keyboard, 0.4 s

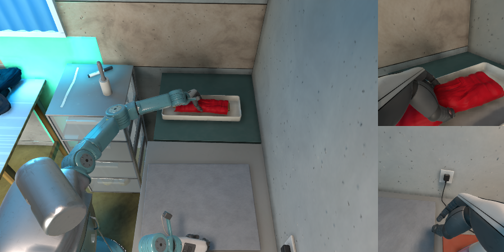R 39 1053 326, 21 85 49, 93 -2 -37, 3, tips 16 34 125, 16 60 125, 6 43 75. L 62 1161 1053, 53 85 -1, -3 0 -100, 34, tips 15 -12 124, 16 -78 126, 7 -45 63. Camera 1194, 0 79 62, 100 0 0

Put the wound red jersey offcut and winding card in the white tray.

L> f12 s16 x15 thumb -1 5 1 index -1 -6 2 middle 0 0 2
